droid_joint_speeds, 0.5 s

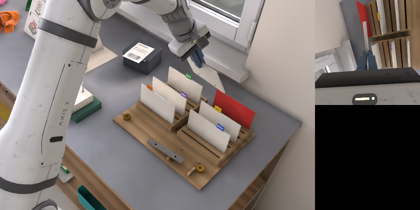R joints -6 32 93 -32 37 -42, 714 -6 241, 39 -28 -88, -84 27 -46, 4. Torso joints 480. Camera -30 -309 826, 62 36 -70, 56 -83 6

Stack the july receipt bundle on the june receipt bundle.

[-0.49, -0.13, 0.49, -1.27, -0.13, 1.58, 1.00, 0.000]
